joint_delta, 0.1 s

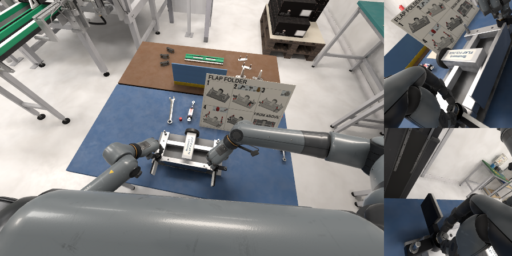R joints 41 56 -80 111 96 -51 -79, 329 -88 87, -3 5 -100, -59 80 6, 0, tips 13 35 123, 25 60 125, 6 44 71, -13 40 63. L joints -25 43 -29 123 26 -38 -5, 359 190 87, 4 -3 -100, -78 63 -5, 1, tips 15 -34 123, 25 -60 124, 6 -43 72, -13 -41 63. Torso joints 889. Base. Head 4 60. Camera 116 4 777, 50 3 -87, 7 -100 0

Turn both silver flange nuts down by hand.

R457547502550416614661499t507523491i498472487m500500498r500500498 L603631436492701534360499t506478492i498523490m500500497r500500497 B500500500
